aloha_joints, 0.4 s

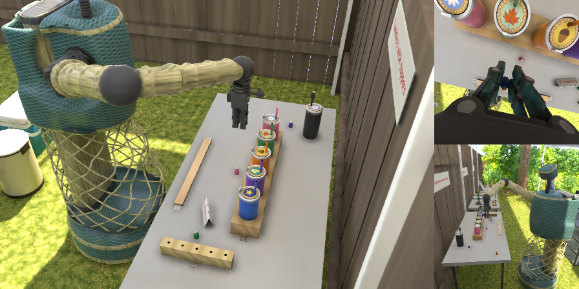R joints 117 33 64 107 109 74 -118, 703 -66 209, 0 0 -100, 7 -100 0, 18. Torso joints 562. Base. Camera 1065 -1313 1147, -27 73 -63, 94 34 -1
[2.039, 0.578, 1.116, 1.867, 1.900, 1.288, -2.055, 0.16, 0.562, 0.000, 0.000, 0.000]

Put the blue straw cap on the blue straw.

[2.062, 0.687, 1.101, 1.752, 1.914, 1.371, -2.265, 0.09, 0.562, 0.000, 0.000, 0.000]
